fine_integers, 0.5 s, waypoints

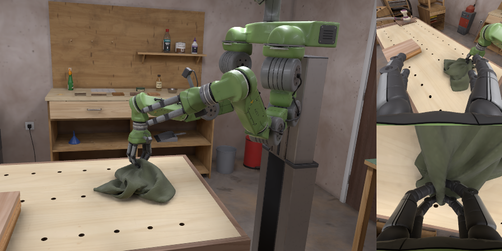R 520 -102 957, 1 0 -100, 93 36 1, 1, tips 18 -4 147, 18 13 147, -18 11 148, -18 -7 148. L 506 269 1260, 68 -61 -42, -67 -75 0, 126, tips 18 74 147, 18 -74 147, -18 -74 147, -18 74 147. Base. Camera 700 1227 1478, -27 -93 -25, -96 27 5
52047,-10199,95687,17752,25817,72,81,1809,-396,14705,1842,1285,14750,-1842,1058,14758,-1842,-672,14772,50573,26860,125998,22082,-8407,14135,12610,1842,7399,14658,1842,-7400,14658,-1842,-7400,14658,-1842,7405,14655,0,0,0

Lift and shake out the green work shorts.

52186,-9673,102136,17815,25143,918,30,1836,3101,12073,1842,-3776,10789,-1842,-3852,10766,-1842,3922,10785,50544,26848,126014,22081,-8407,14137,12610,1842,7401,14657,1842,-7409,14653,-1842,-7409,14653,-1842,7408,14653,4,2,-1
